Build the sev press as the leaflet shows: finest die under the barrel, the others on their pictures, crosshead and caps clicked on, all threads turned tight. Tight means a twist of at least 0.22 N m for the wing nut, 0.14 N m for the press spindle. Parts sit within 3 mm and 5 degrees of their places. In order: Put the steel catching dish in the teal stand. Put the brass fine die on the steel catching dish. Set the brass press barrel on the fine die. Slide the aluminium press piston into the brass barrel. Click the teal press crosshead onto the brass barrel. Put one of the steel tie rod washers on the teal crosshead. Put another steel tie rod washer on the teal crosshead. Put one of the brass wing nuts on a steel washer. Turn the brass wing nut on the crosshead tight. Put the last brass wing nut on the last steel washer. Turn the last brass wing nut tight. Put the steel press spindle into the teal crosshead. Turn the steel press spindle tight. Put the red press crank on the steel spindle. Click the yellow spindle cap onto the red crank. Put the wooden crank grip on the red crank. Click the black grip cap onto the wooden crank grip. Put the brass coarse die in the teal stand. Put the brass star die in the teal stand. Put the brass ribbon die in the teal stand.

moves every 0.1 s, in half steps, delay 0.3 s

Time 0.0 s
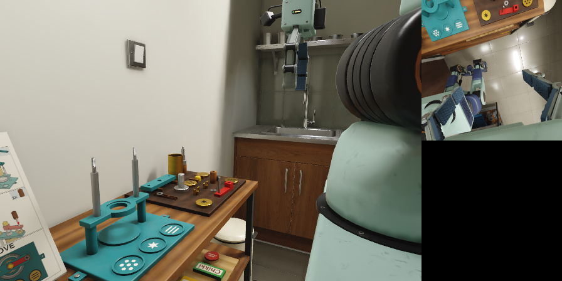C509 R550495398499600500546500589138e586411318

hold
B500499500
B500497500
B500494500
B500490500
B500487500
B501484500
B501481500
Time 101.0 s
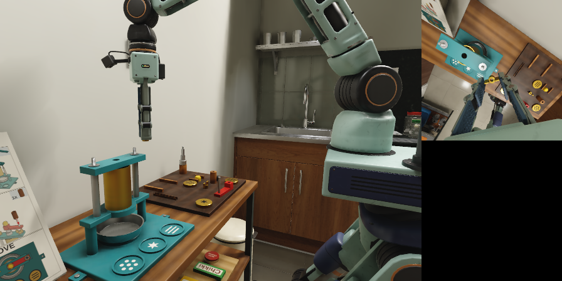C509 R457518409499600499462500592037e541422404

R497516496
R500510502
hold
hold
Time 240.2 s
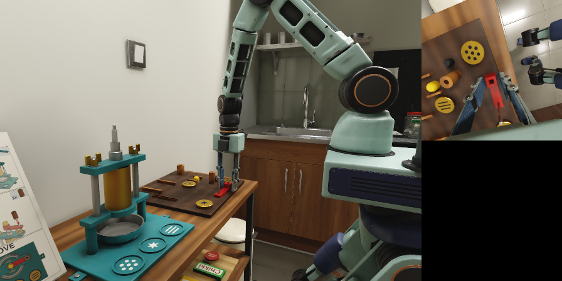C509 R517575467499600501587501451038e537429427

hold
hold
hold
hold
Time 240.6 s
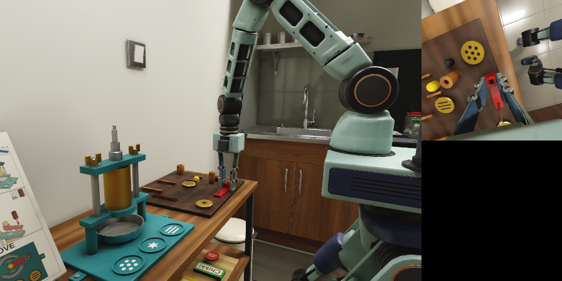C509 R517575468499600501587501451024e536429427

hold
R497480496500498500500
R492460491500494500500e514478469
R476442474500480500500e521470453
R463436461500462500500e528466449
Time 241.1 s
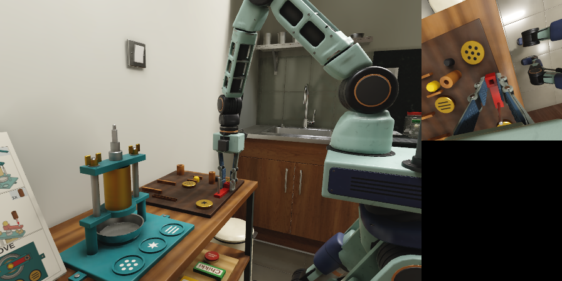C509 R517575467500600501587501451023e537428426

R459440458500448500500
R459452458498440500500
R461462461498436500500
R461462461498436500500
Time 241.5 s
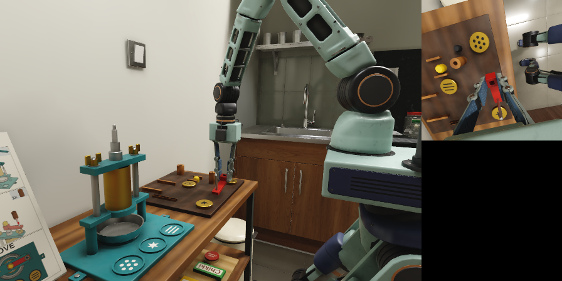C509 R511562461499600502595502470025e543421417

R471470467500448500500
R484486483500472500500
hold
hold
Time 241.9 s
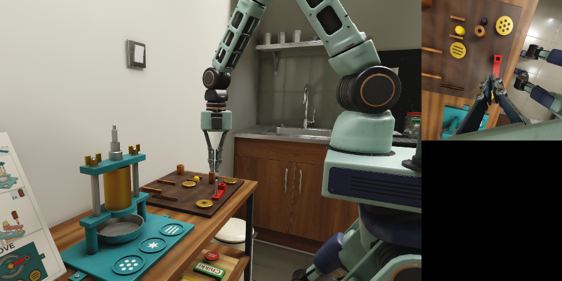C509 R503553452498600501599502517000e548418414

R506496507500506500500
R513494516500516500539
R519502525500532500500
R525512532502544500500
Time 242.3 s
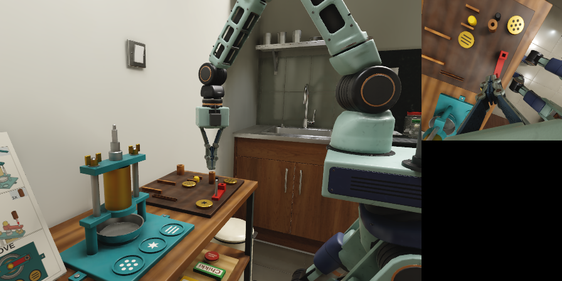C509 R502552451499600500597501524000e549417414

R526518536502548498500
R525518532500546498500
R520514527500538500500
R516512519502528500500
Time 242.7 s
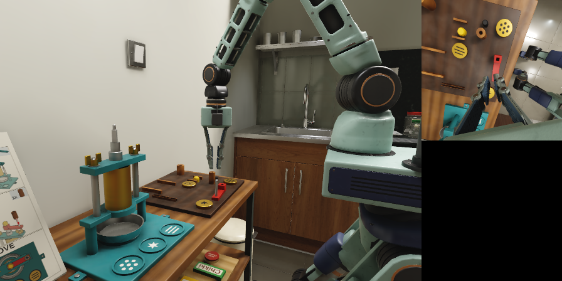C509 R506553457499600501600501498026e547418415

R511508514502516500500
R508506511500506500500
hold
hold
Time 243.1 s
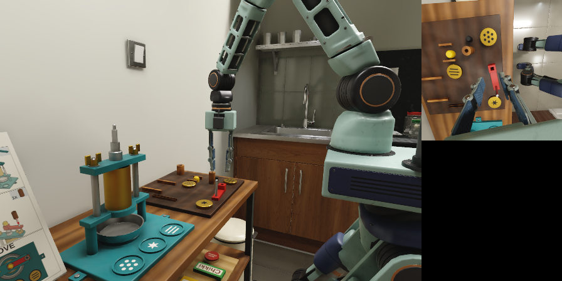C509 R510556462500600501596501472039e545420416

R500500500
hold
hold
hold
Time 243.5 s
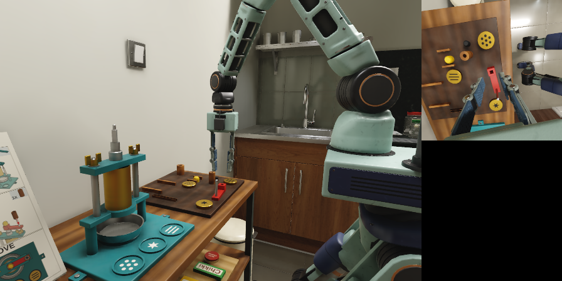C509 R511557463500600501596501471039e545420417

R500518500500502500500
R500536500
R502552500
R502560500
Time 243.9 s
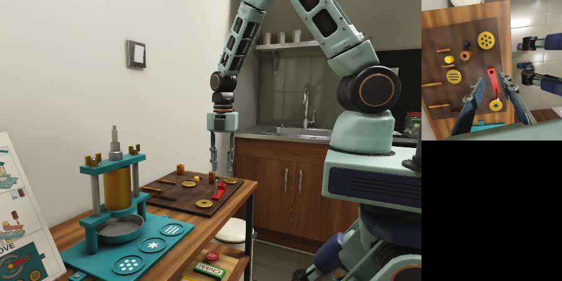C509 R511558463500600501596501471039e544421418

R500556498
R500546500
R500530500
R500518500
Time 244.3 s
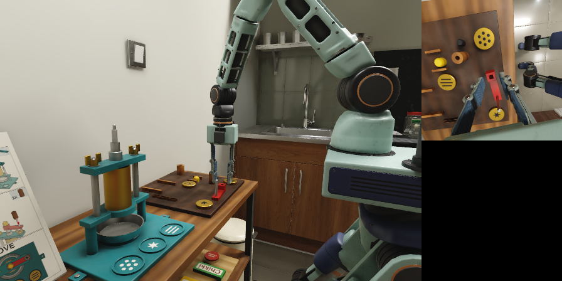C509 R511570463500600501596500470039e537427422

hold
hold
hold
R500500500500500500461
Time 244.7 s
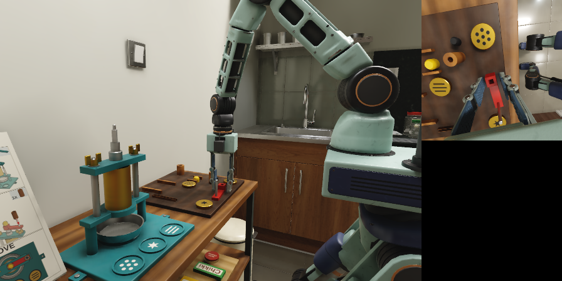C509 R511575463500600501595501470039e535430425

hold
hold
hold
hold
hold
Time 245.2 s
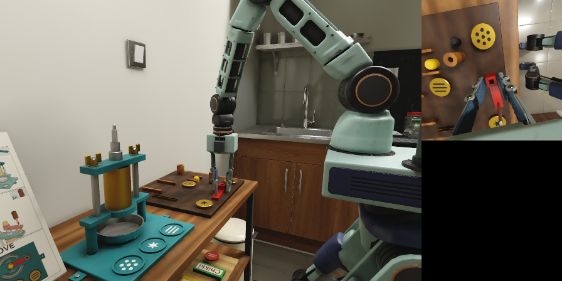C509 R511575463500600501595501470024e535430425

hold
hold
R497484496
R494464493500496500500
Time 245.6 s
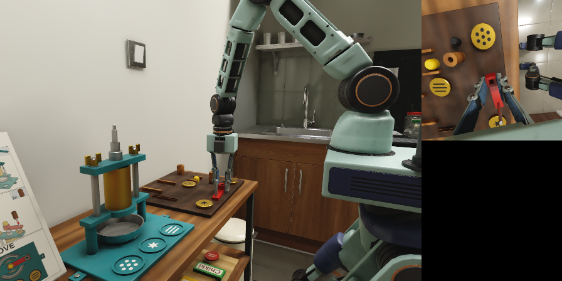C509 R511575463500600501595501470023e535430425

R481444479500482500500
R468436466498466500500
R461442459500452500500
R461450459500442500500
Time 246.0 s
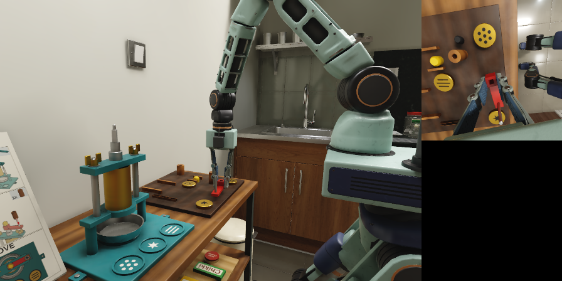C509 R509568461499600501597501476023e539425421

R464458463498440500500
R466462464498440500500
R466464462498440500500
R465464460500440500500
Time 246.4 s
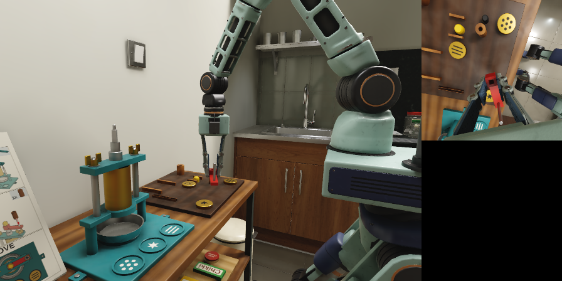C509 R501556452499600501599501517023e545420415

R464462463500440500500
R464462463498438500500
R466464464498440500500
R466464462498440500500
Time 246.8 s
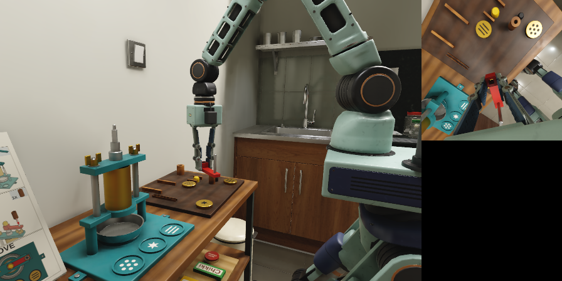C509 R494548444499600501581500559023e549417413

R466464462498438500500
R464464463498438500500
R464464463498440500500
R466462462500440500500
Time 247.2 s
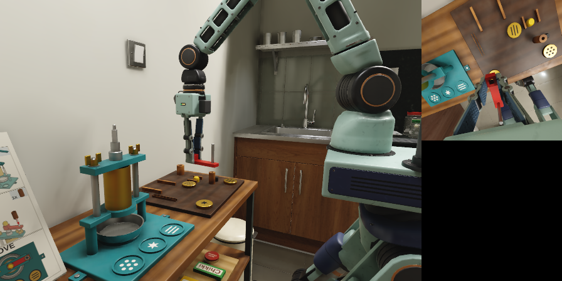C509 R486540435499600500546501589023e551416412

R466464462500440502500
R466462462498438502500
R466464464498440500500
R464464465498440500500
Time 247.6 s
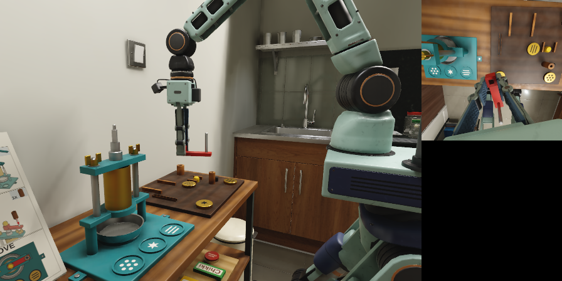C509 R479532427499600500501500600023e552415412

R464464463500440500500
R466464462500440500500e488506490
R465464460498438500500
R464464463498438500500
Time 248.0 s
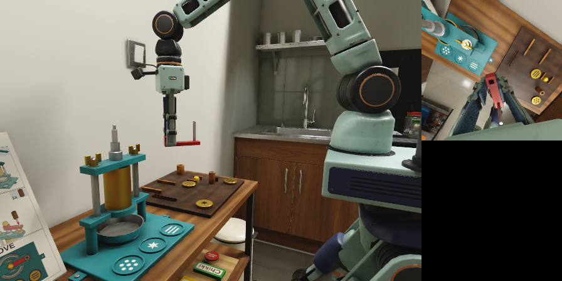C509 R472524419499600499457501590023e550416412

R464464465500438502500
R466464462500440502500
R466464462498440500500
R464462463498440500500
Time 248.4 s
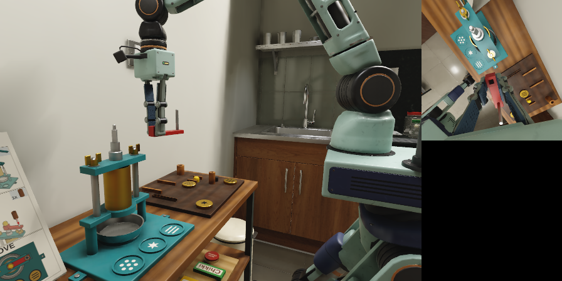C509 R464516410500600499421501561023e547418410

R461462459500440500500
R460460453500442500500
R458468454500456500500
R459478458498470502500
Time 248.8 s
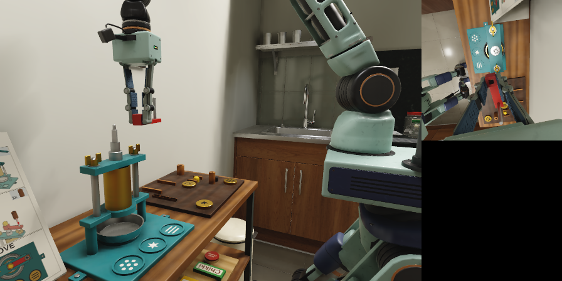C509 R456508402501600499402501519023e542422410

R469500468498486502500
R484516481500494500500
R493520493
R498516498
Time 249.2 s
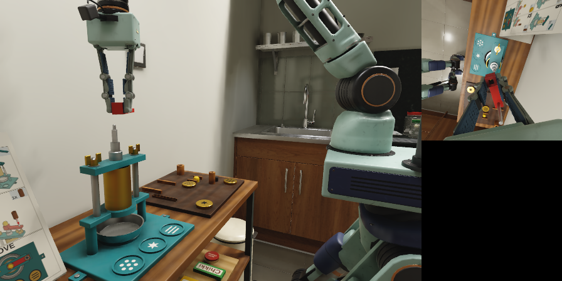C509 R448503392501600499400501495023e534428407

R502508502
hold
hold
hold
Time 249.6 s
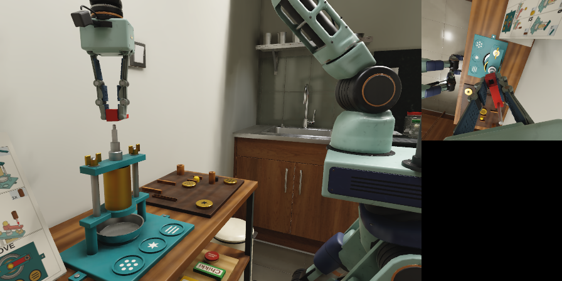C509 R447507392501600499400501494023e533429407

R498500500500500502500
R498504500501500504500
R498506500503498504500
R498508500503498504500
R500510500
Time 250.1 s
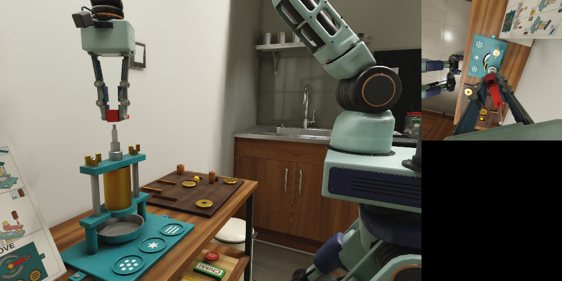C509 R447507392500600499400500494023e533428407

R502512500
R500512500
R500510500
R500510500
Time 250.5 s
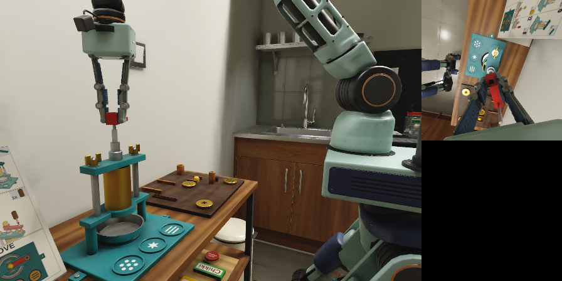C509 R447509392498600500400498493023e534428407

R500512500
R500512500
R500512500
R500512500
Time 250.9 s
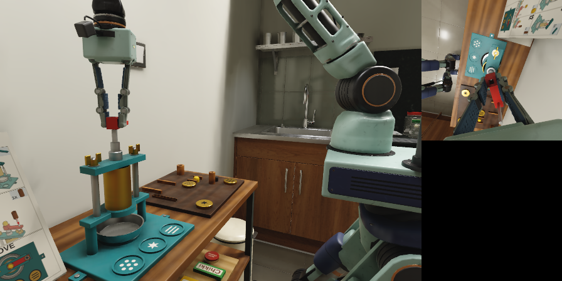C509 R447511392498600500400498493023e534428407

R500510500
R500510500
R500510500
R500512500
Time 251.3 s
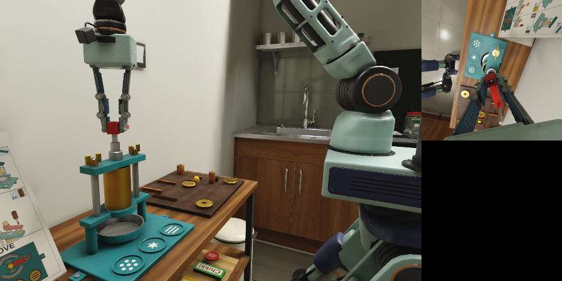C509 R447514392498600500400498493023e533429407

R500512500
R500510500
R500510500
R500510500
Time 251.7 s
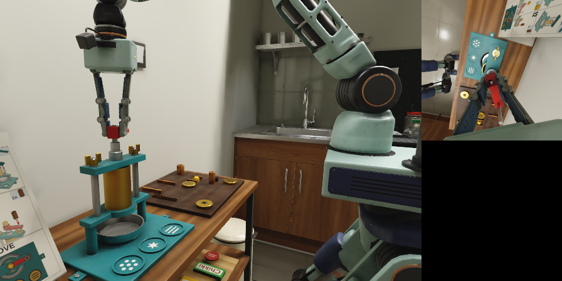C509 R447517392498600500400498493023e533429407

hold
hold
R500504500500500500510
R500504500500500500509
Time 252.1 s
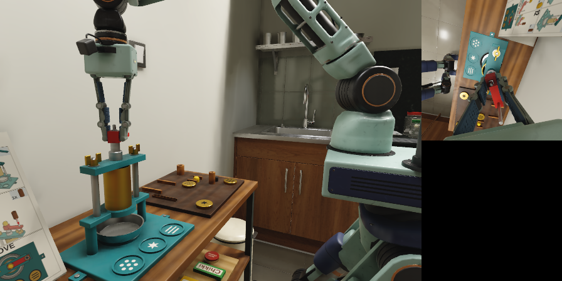C509 R447518392498600500400498493023e533429407

hold
hold
hold
hold
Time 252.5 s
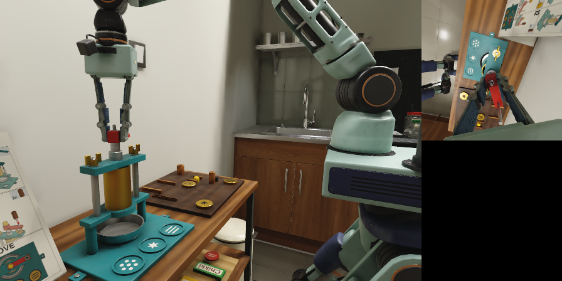C509 R447519392498600500400498493033e532429407

R500482500
R500462500
R503442504
R512438508500502500507
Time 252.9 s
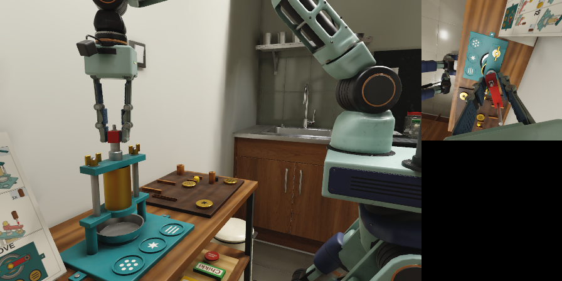C509 R447518392498600500400498493033e533429407

R533456522500504498500
R554482534500506498500
R569512547500510500500
R575534556500514500500
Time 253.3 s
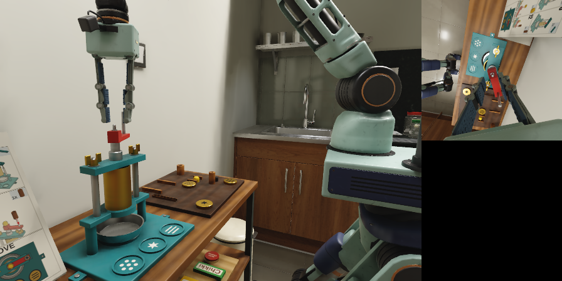C509 R451506394498600500400498494040e538425408

R568546563500516500500
R558550572502518498500
R548552576502518498500
R541554581500518498500
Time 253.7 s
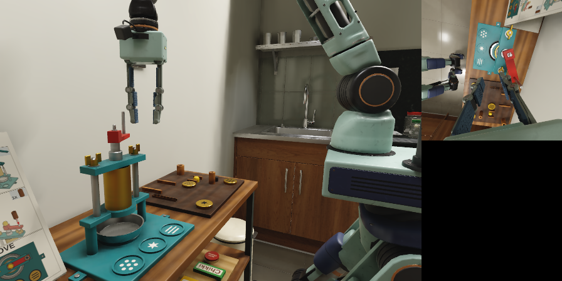C509 R465512406497600500400497504040e550416412

R534552585500518500500
R530554588500518500500
R526552588502516500500
R525552589502516498500e484512524
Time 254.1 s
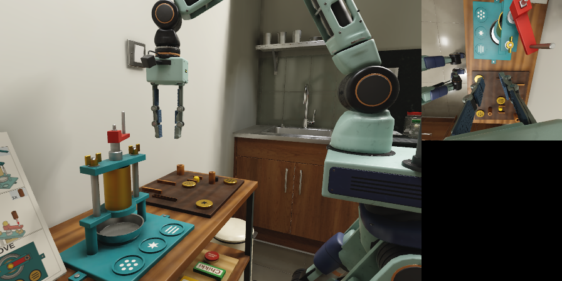C509 R474524424498600500402498518040e554415417

R520550588500518500500
R521554590500518500500
R519550590502516500500
R517550590502518500500
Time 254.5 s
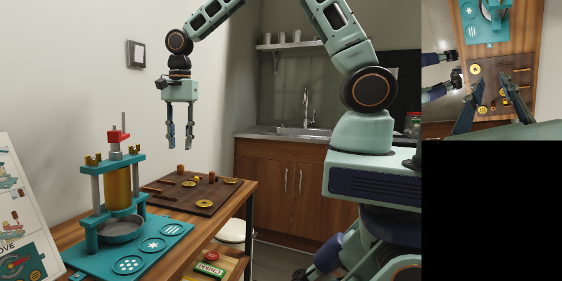C509 R479535443499600500405499530040e551418423

R517552590502518500500
R517552590502516500500
R519552590500516500500
R515552585500516502500
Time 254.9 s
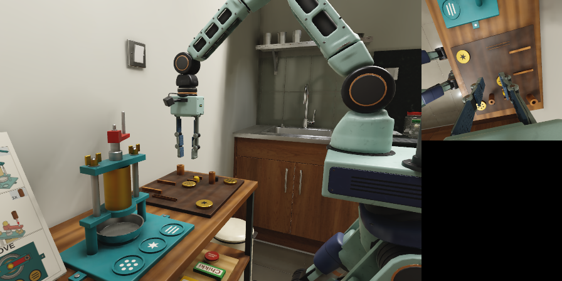C509 R483547463499600501409499542040e546423433

R517556580502514502500
R514554569502510502500
R508546547
R506538529500502500500
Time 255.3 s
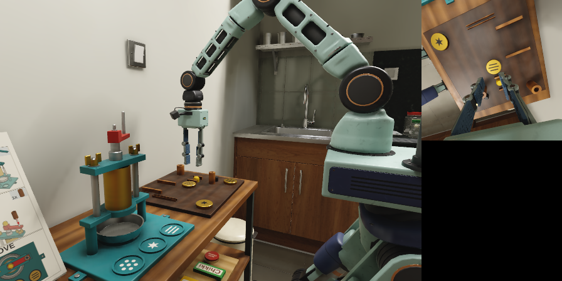C509 R486559482499600501415499553040e541432444

R503526514
R501516504
R500508500
hold
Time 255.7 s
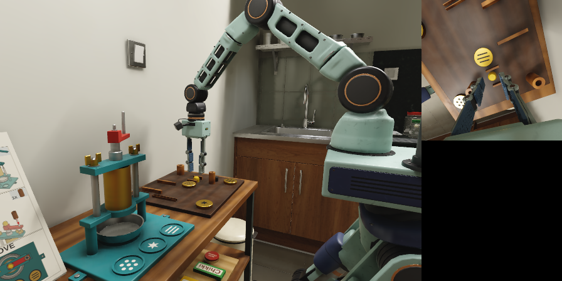C509 R488567490499600501416499555040e539438450

hold
hold
R500510500
R500522500
R500528500
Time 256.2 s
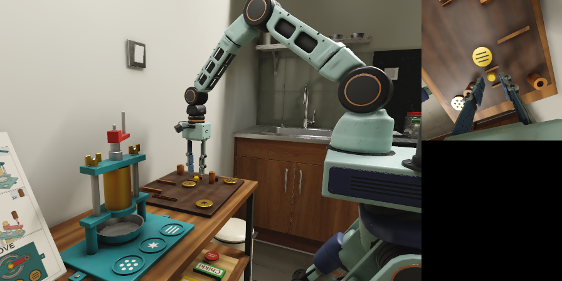C509 R488568490499600501416499555040e539439450

R500524500
R500516500
R500510500
R500506500
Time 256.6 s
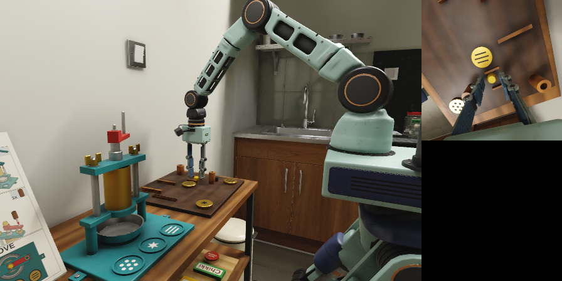C509 R488573490499600501416499555040e537442451

R500502500
hold
R500500500500500500460
hold
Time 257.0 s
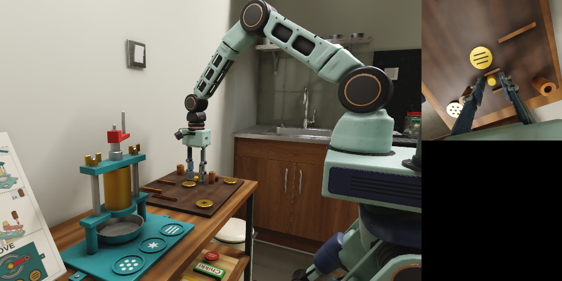C509 R488575490499600501416499555040e537442452

hold
hold
hold
hold
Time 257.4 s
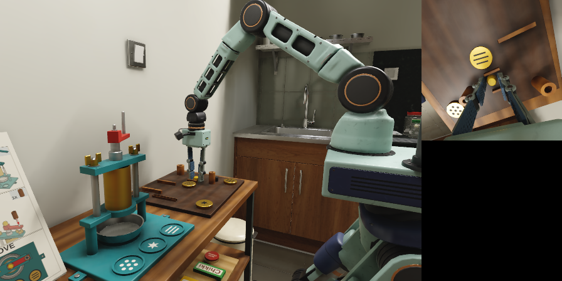C509 R488575490499600501416499555023e537442452

hold
hold
R500480500
R497458495
R494434479
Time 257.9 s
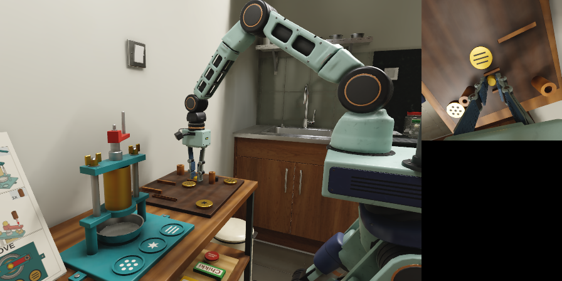C509 R488575490499600501416499555022e537442452

R488420462e517450454
R482414444e517448443
R480420433
R478426423
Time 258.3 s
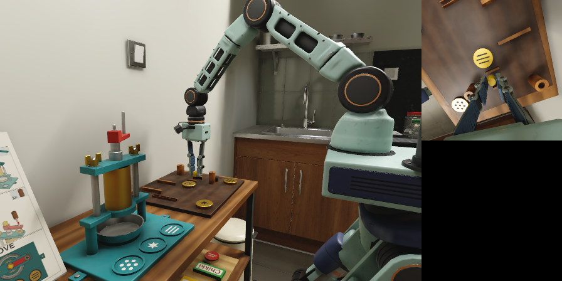C509 R487564487499600501416498555022e540434446

R475434417
R474438412
R474442412500502500500
R472446412
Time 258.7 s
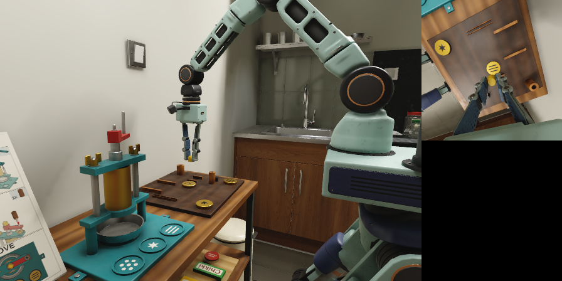C509 R482547471499600501416498555022e545424434

R471448408
R471450410
R468448406
R466446407
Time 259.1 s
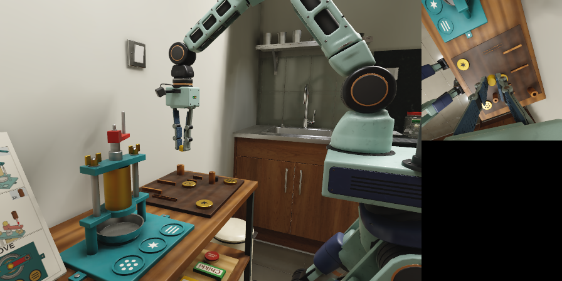C509 R477534452498600502417498556022e548419423

R467448409
R465448411
R463448410
R459448412
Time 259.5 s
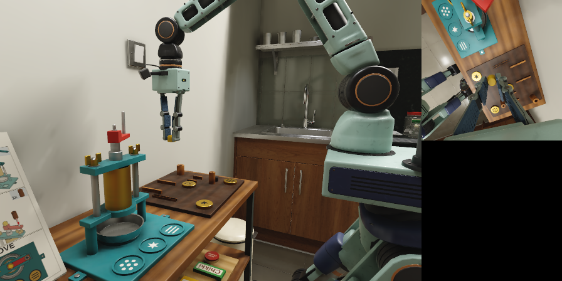C509 R470523431499600502417498556022e550417416

R455448413
R448452419
R443454422
R443464430
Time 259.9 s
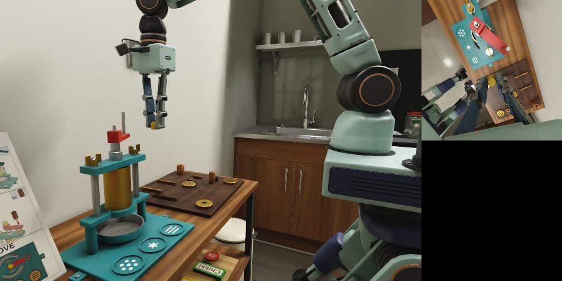C509 R462511412499600502417498556022e547418410

R449480441
R465504460
R479522480
R493526493
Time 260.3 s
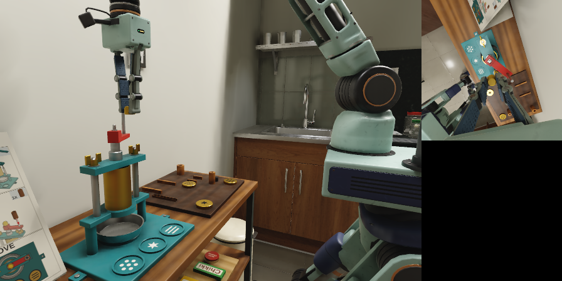C509 R451502395499600501417499556022e537425404

R498518498
R500510500
hold
hold
